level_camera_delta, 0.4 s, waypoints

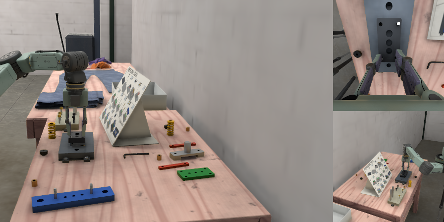R -309 412 1274, -1 100 0, 98 1 20, 36. Base. Camera 497, 1 25 97, 100 -4 0

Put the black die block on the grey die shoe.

R500533499500500500464 B500500500
